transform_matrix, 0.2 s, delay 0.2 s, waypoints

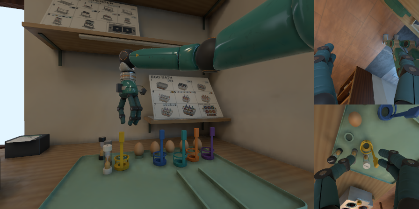R 585 -340 171, -4 4 -100, -100 1 4, 48, tips 0 -33 145, 12 32 146, -12 32 147. L 246 470 242, 0 0 -100, 0 -100 0, 126, tips 0 75 145, 12 -74 147, -12 -74 147. Base. Head -46 0. Camera 167 -65 230, 70 -72 0, -72 -70 0
right matrix: -0.008 -0.999 -0.042 0.585 -0.999 0.007 0.043 -0.340 -0.043 0.042 -0.998 0.171; gripper: 0.048; thumb: 0.000 -0.033 0.145; index: 0.012 0.032 0.146; middle: -0.012 0.032 0.147
left matrix: 1.000 0.000 0.004 0.246 0.000 -1.000 -0.001 0.470 0.004 0.001 -1.000 0.242; gripper: 0.126; thumb: 0.000 0.075 0.145; index: 0.012 -0.074 0.147; middle: -0.012 -0.074 0.147
base: 0.000 0.000 0.000
head: -0.802 0.000

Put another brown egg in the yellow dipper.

right matrix: -0.008 -0.999 -0.034 0.617 -0.999 0.006 0.035 -0.413 -0.035 0.034 -0.999 0.122
left matrix: 1.000 0.000 -0.001 0.246 0.000 -1.000 0.000 0.470 -0.001 0.000 -1.000 0.242
base: 0.000 0.001 0.000
